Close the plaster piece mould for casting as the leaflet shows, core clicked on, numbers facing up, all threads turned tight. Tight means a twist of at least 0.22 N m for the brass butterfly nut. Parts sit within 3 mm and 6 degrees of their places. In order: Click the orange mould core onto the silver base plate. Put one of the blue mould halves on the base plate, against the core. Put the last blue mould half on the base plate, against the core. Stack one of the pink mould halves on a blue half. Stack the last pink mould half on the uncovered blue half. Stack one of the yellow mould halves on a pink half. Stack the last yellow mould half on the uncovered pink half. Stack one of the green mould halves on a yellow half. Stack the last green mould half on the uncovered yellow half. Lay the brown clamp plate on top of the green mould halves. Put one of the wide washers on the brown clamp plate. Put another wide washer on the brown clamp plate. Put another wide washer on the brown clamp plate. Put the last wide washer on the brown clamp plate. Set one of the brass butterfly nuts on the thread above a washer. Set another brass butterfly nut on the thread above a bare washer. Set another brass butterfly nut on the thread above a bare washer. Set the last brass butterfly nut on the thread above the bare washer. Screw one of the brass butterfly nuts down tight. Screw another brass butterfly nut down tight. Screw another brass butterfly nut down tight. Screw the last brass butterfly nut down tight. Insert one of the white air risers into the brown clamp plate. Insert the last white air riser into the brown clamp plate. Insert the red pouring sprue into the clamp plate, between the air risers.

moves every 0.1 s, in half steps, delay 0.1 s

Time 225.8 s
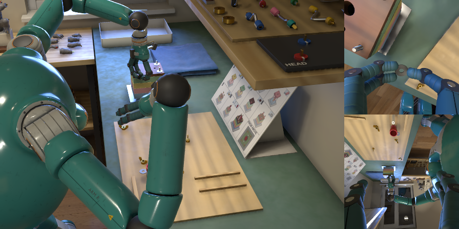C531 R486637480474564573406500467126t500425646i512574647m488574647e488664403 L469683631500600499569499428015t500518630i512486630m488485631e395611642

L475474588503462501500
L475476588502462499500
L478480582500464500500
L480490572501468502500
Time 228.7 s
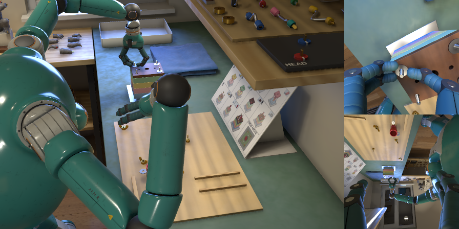C531 R486637480474564573406500467126t500425646i512574647m488574647e488664403 L462689664500600500594500467015t500518630i512486630m488485631e391615643

Lt500502500i500498500m500498500
Lt500503500i500497500m500497500
Lt500504499i500494500m500495500
Lt500502500
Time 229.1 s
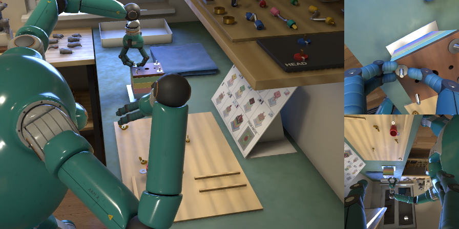C531 R486637480474564573406500467126t500425646i512574647m488574647e488664403 L462689664500600500594500467019t500520630i512485630m488483631e391615643

Lt500501500
hold
L500494500i500499500
L500482500
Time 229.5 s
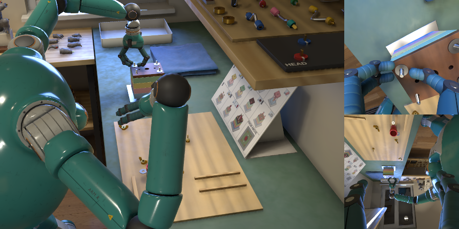C531 R486637480474564573406500467126t500425646i512574647m488574647e488664403 L461688664500600500594500467024t500521630i512481630m488480631e391614643

L501472493500504500500
L502464481500508500500
L504464462500518500500i500499500e496482496
L508472440498530501500
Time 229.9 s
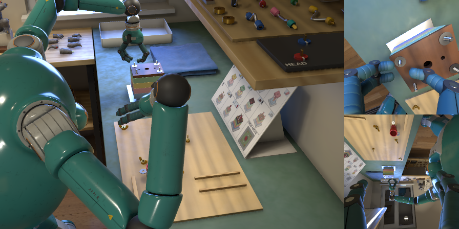C531 R486637480474564572406500467126t500425646i512574647m488574647e488664403 L462681659501600501592500460024t500521630i512480631m488480631e389612642

L510488421498538501500
L512504407500546500500
L512512398500550500500
L513514395498550501500
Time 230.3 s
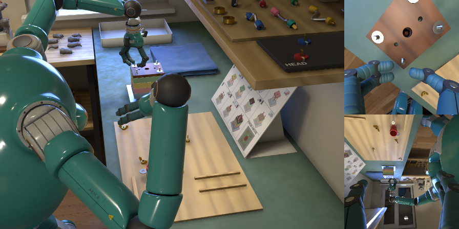C531 R486637480474564572406500467126t500425646i512574647m488574647e488664403 L464681640500600501573500432025t500521630i512479631m488480631e390611642

L513516395498550501500e531494496
L513516395498552501500e535490494
L511514396498552501500
L511514396498550501500
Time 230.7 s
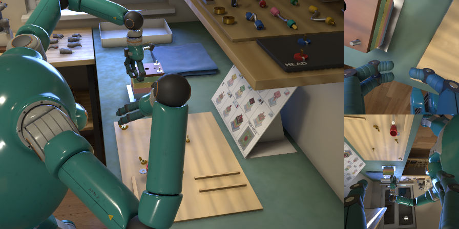C531 R486637480474564572406500467126t500425646i512574647m488574647e488664403 L467684616499600501541501409025t500521630i512479631m488480631e398609641

L514514397499550498500
L513514395499552498500
L511514396498550501500e571496476
L512514398498550501500
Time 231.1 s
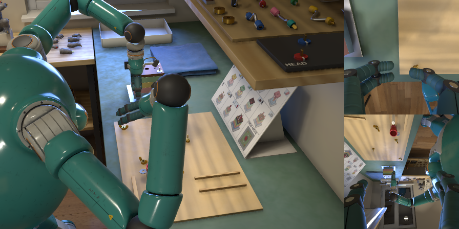C531 R486637480474564572406500467126t500425646i512574647m488574647e488664403 L470687593500600501504501400025t500521630i512479631m488480631e412609637

L512514398500550500500
L511516396498550501500
L513514395497552499500e581506451
L514514397499552498500e578502446
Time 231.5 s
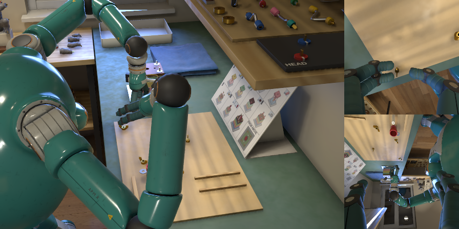C531 R486637480474564572406500467126t500425646i512574647m488574647e488664403 L473691570500600501465500406025t500521630i512479631m488480631e430610628

L514514397500550500500e580508436
L514514397498550501500e575512431
L514514397497550499500
L511514396499550498500
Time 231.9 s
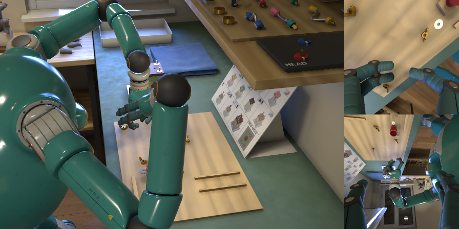C531 R486637480474564572406500467126t500425646i512574647m488574647e488664403 L475694547500600501432500427025t500521630i512479631m488480631e447613613

L511516401500550500500
L513520404500548500500
L510534417497540499500
L506548437497530499500e531530440
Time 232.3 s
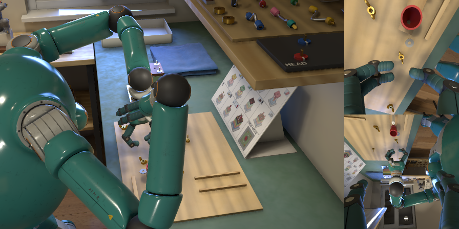C531 R486637480474564572406500467126t500425646i512574647m488574647e488664403 L478699526500600501410500456025t500521630i512479631m488480631e459619595

L504558462499520498500
L502560481499510498500
L501552493
L502534499
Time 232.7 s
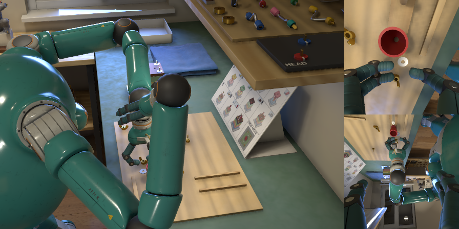C531 R486637480474564572406500467126t500425646i512574647m488574647e488664403 L479711520500600501407500464025t500521630i512479631m488480631e462626589

L498518501500500500500
hold
L500502500
hold
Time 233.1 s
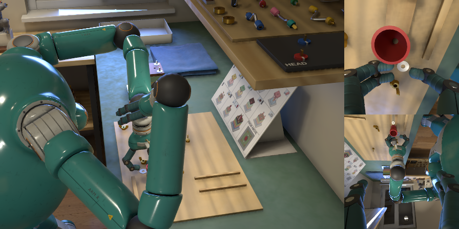C531 R486637480474564573406500467126t500425646i512574647m488574647e488664403 L478714521500600501407500464025t500521630i512479631m488480631e463627588

hold
L497508499
L497516499498500501500
L497518499
L500514500
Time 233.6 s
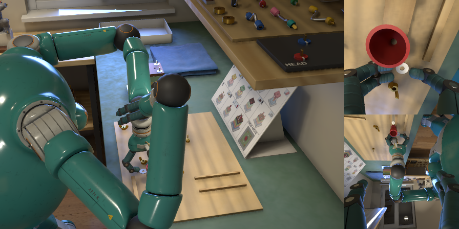C531 R486637480474564573406500467126t500425646i512574647m488574647e488664403 L478717520500600500407500464025t500521630i512479631m488480631e463630588

L500508500
Lm500499500
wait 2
Lt500495500i500505500m500504500
hold
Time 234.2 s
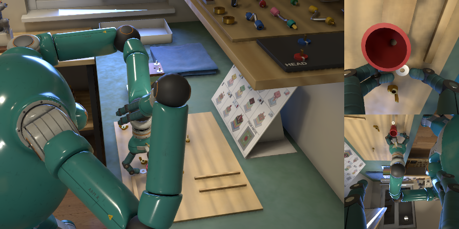C531 R486637480474564572406500467126t500425646i512574647m488574647e488664403 L478717520500600500407500464023t500520629i512480630m488481630e463630588

Lm500504500
Lt500497500i500504500m500504500
Li500504500m500504500
Lt500497500i500504500m500504500
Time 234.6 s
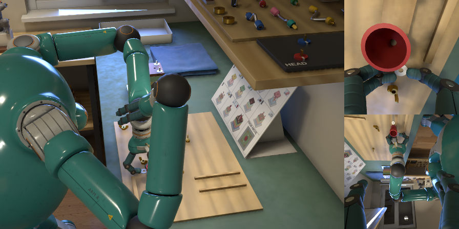C531 R486637480474564573406500467126t500425646i512574647m488574647e488664403 L478717520500600500407500464014t500516629i512485630m488485630e463630588

Lt500501499i500501500m500501500
Lt500499498i500502499m500502499
hold
Lt500496498i500502499m500502499
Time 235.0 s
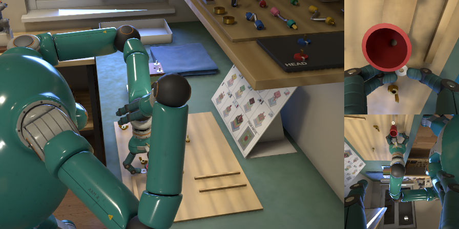C531 R486637480474564573406500467126t500425646i512574647m488574647e488664403 L478717520500600500407500464014t500517629i512486630m488486630e463630588

Lt500496499
hold
hold
L500494500i500503499
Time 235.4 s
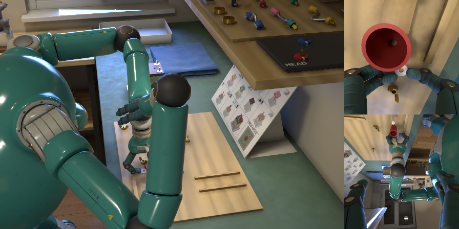C531 R486637480474564573406500467126t500425646i512574647m488574647e488664403 L478717520500600500407500464014t500516629i512485630m488485630e463630588

L500486500
L499478503
L499474507500498500500
L496466524500492500500
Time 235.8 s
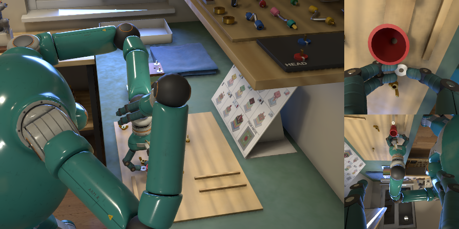C531 R486637480474564573406500467126t500425646i512574647m488574647e488664403 L478713521500600500407500464014t500516630i512485630m488485630e462627590

L494460546501486502500
L493462571501480502500
L489468590500474500500
L486472603500468500500
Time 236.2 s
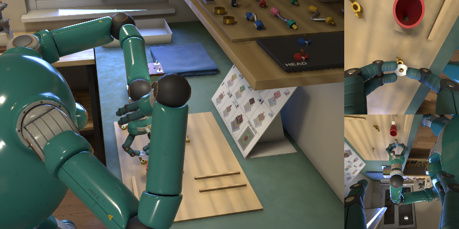C531 R486637480474564573406500467126t500425646i512574647m488574647e488664403 L476705536500600500413500450014t500516630i512485630m488485630e455621604

L486474607501466502500e437472585
L488476606501468502500e429472582
L489476608500468500500e422476577
L487478609501468502500
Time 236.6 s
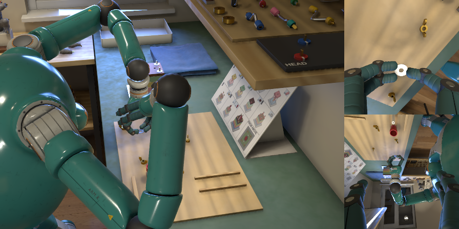C531 R486637480474564573406500467126t500425646i512574647m488574647e488664403 L473699560500600499429499430014t500516630i512485630m488485630e439615622

L486476607503468501500
L486476607503468501500
L487476609501468502500
L489476608500468500500e417488539
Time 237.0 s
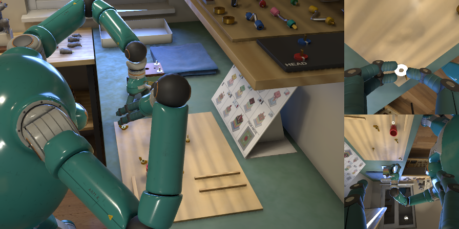C531 R486637480474564573406500467126t500425646i512574647m488574647e488664403 L470694584500600500448499415014t500516630i512485630m488485630e420613635

L488476606500468500500e419488529
L488476606503468501500e425492524
L487478609503466501500e433498518
L489476608500468500500e436492511
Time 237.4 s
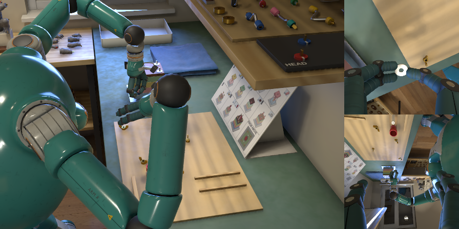C531 R486637480474564573406500467126t500425646i512574647m488574647e488664403 L468688608500600500471500404014t500516630i512485630m488485630e403611640

L487476609500468500500
L488474606503468501500
L488476606503468501500
L490480597500472500500
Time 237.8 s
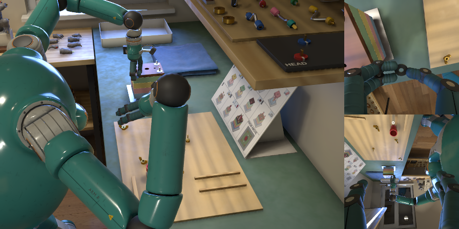C531 R486637480474564573406500467126t500425646i512574647m488574647e488664403 L465683632500600500496500400014t500516630i512485630m488485630e392611642

L491484580500476500500
L493488557503482501500
L496492533503490501500
L499496516
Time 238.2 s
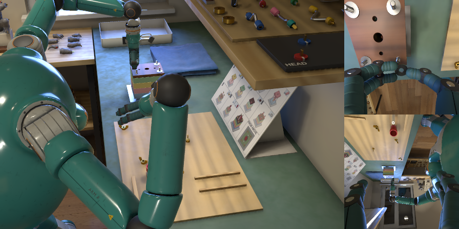C531 R486637480474564573406500467126t500425646i512574647m488574647e488664403 L463680645500600500509500400014t500516630i512485630m488485630e389612642

L500498504500498500500
L500500500
hold
hold
L504506498
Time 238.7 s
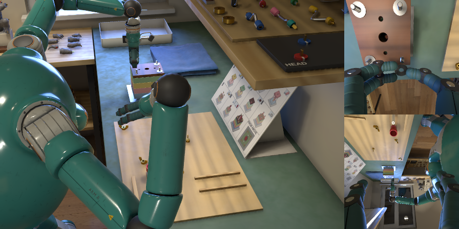C531 R486637480474564573406500467126t500425646i512574647m488574647e488664403 L463680646500600500510500401014t500516630i512485630m488485630e389612642

L508512498
L509516500
L506516499
L502516499
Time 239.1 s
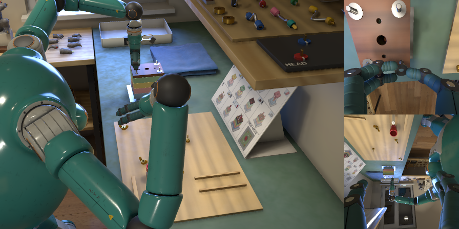C531 R486637480474564572406500467126t500425646i512574647m488574647e488664403 L465683646499600499510500401014t500516630i512485630m488485630e391613642

L500516500
L500518500
L500520500
L500518500e504500500
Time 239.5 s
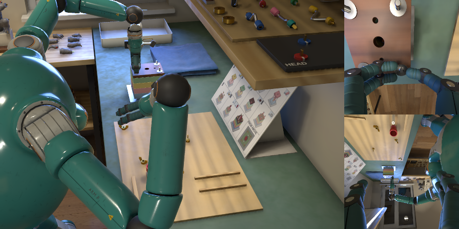C531 R486637480474564573406500467126t500425646i512574647m488574647e488664403 L465687646499600500510500401014t500516630i512485630m488485630e391614643

L500512500e504494498
Le502496499
L500502500
L500500500
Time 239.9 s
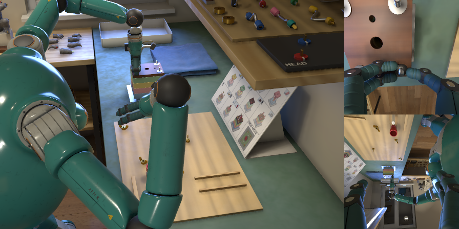C531 R486637480474564573406500467126t500425646i512574647m488574647e488664403 L465689646500600500510500401014t500516630i512485630m488485630e392613643

hold
Lt500498499i500502499
Lt500499500i500501500m500501500
Lt500501500i500499500m500499500
Lt500502500i500497500m500497500
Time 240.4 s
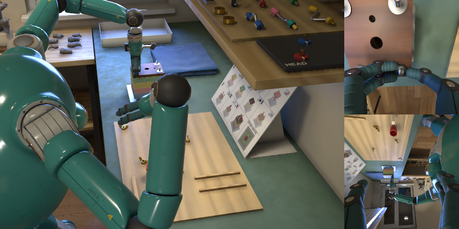C531 R486637480474564573406500467126t500425646i512574647m488574647e488664403 L465689645500600500510500401014t500517630i512485630m488485630e392613643

Lt500504500i500496500m500496500
Lt500504500i500496500m500496500
Li500497500
hold
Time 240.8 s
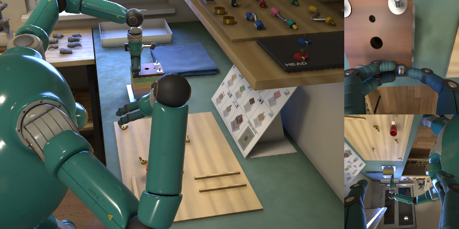C531 R486637480474564573406500467126t500425646i512574647m488574647e488664403 L465689645500600500510500401022t500520630i512482630m488481630e392613643

L500498500
L500488500
L501476497
L498470487500502500500
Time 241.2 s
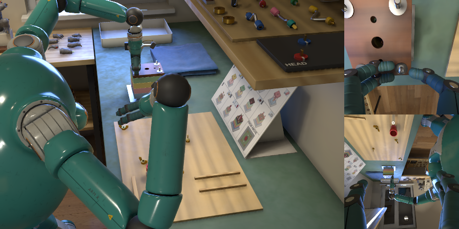C531 R486637480474564573406500467126t500425646i512574647m488574647e488664403 L465686645500600500510500401023t500521630i512480631m488481630e391612642

L495470471500504500500t500502500i500498500m500497500
L492484448500508500500
L490506427500512500500
L490526411500514500500
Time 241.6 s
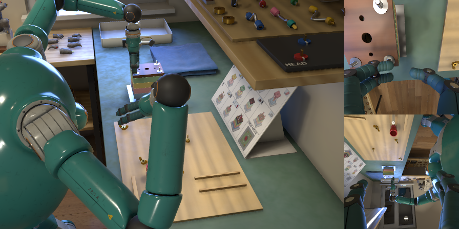C531 R486637480474564572406500467126t500425646i512574647m488574647e488664403 L463683634500600500504500400027t500523630i512479631m488478630e390611642

L488540403500514500500
L486546400500514500500
L486544400500516500500e532502497
L486544400498516501500e545504496
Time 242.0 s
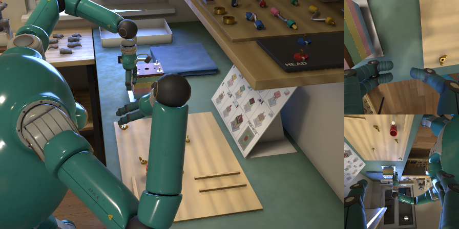C531 R486637480474564572406500467126t500425646i512574647m488574647e488664403 L460693613500600501493501400028t500523630i512478631m488478630e395612642

L486544400497514499500e552506492
L486546404499514498500e560512490
L486548409500514500500
L489542425500512500500
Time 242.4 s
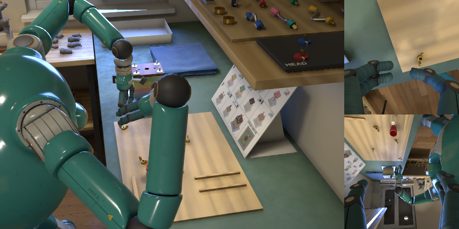C531 R486637480474564572406500467126t500425646i512574647m488574647e488664403 L457703591500600501482501402028t500523630i512478631m488478630e408615640

L493538445498508501500
L496528469497504499500
L498518487499502498500
L498510496
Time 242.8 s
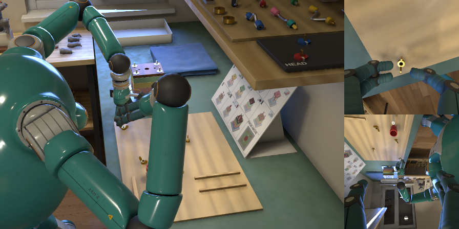C531 R486637480474564572406500467126t500425646i512574647m488574647e488664403 L456709583500600500478500403028t500523630i512478631m488478630e416619638

hold
hold
hold
L499512503
L500524504
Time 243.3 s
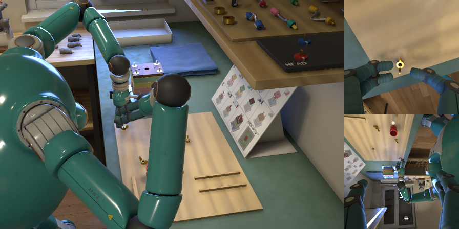C531 R486637480474564573406500467126t500425646i512574647m488574647e488664403 L456710583501600500478500403028t500523630i512478631m488478630e416620638

L500528504
L498526501
L500520500
L500514500e509500496
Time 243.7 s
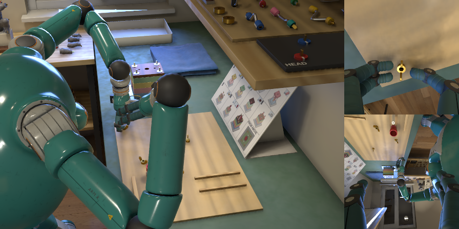C531 R486637480474564573406500467126t500425646i512574647m488574647e488664403 L456716584500600500478500403028t500523630i512478631m488478630e417624638

L500508500e505498497
hold
hold
hold
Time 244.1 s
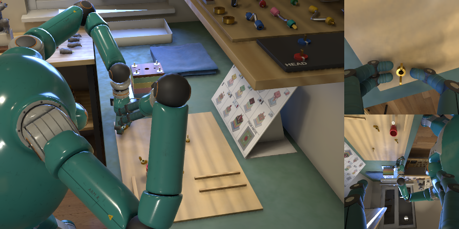C531 R486637480474564573406500467126t500425646i512574647m488574647e488664403 L456717584501600500478500403027t500523629i512478630m488478630e418623638

hold
L500502500
hold
L500504500
Lt500494500i500505500m500505500
L500502500499500503500
hold
L500502500500500500500t500497500i500504500m500504500
Li500504500m500504500
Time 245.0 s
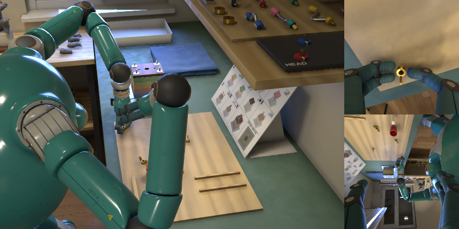C531 R486637480474564573406500467126t500425646i512574647m488574647e488664403 L456717584500600500478500403017t500517629i512483630m488482630e418624638

Lt500498500i500504500m500504500
Lt500497500i500504500m500504500
Li500504501m500504501
L500504500t500497501i500504501m500504501
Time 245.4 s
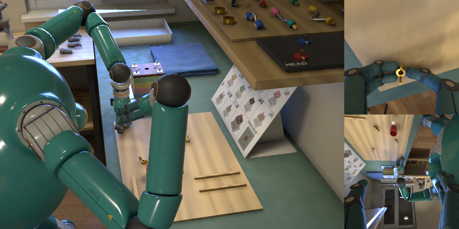C531 R486637480474564573406500467126t500425646i512574647m488574647e488664403 L456717584500600500478500403010t500515629i512488630m488487630e418624638

Lt500501500i500504500m500505500
L500502500t500500499i500500499m500500499
Lt500498498i500501499m500501499
Lt500495498i500502499m500502499
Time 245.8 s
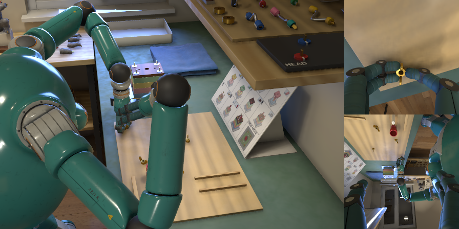C531 R486637480474564572406500467126t500425646i512574647m488574647e488664403 L456717584500600500478500403008t500515629i512490630m488489630e418624638

Lt500495498m500502499
L500502500i500503499m500503499
Li500504499m500504499
hold
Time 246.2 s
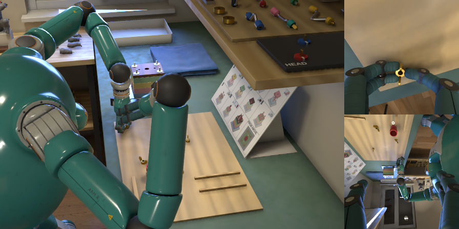C531 R486637480474564573406500467126t500425646i512574647m488574647e488664403 L456717584500600500478500403006t500513629i512490630m488489630e418624638

hold
Lt500496499
hold
hold
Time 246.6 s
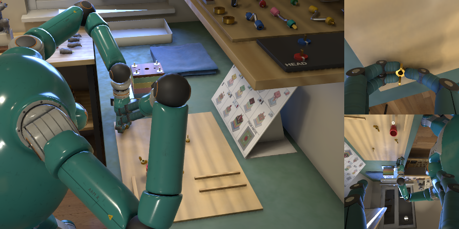C531 R486637480474564573406500467126t500425646i512574647m488574647e488664403 L456717584500600500478500403006t500513629i512490630m488489630e418624638

L500494500
L500488500
L501480502t500495497i500504498m500505498
L503474505500498500500
